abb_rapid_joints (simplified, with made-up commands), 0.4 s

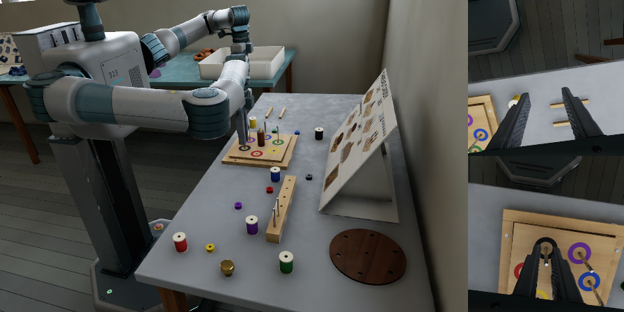R joints 85 1 -88 104 -94 92 -77, 460 121 58, 0 0 -100, 0 100 0, 18. L joints 122 85 -107 135 -78 98 -129, 375 427 162, 0 0 -100, 0 100 0, 52. Torso joints 624. Base. Camera 810 -837 583, -33 80 -50, 94 33 -10
T_ROB_R: MoveAbsJ [85.3,1.5,-88.3,104.1,-94.3,92.4,-77.5], v10, fine, tool0;
T_ROB_R: g_MoveTo 18.0;
T_ROB_L: MoveAbsJ [122.1,84.6,-107.5,135.0,-77.8,97.8,-129.3], v10, fine, tool0;
T_ROB_L: g_MoveTo 51.9;
Set_torso [623.7];
Set_base [0.0,0.0,0.0];

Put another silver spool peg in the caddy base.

T_ROB_R: MoveAbsJ [90.3,1.9,-83.6,104.2,-88.2,95.9,-77.6], v150, fine, tool0;
T_ROB_L: MoveAbsJ [122.0,84.6,-107.5,135.0,-77.9,97.8,-129.3], v10, fine, tool0;
Set_base [0.1,0.0,0.0];
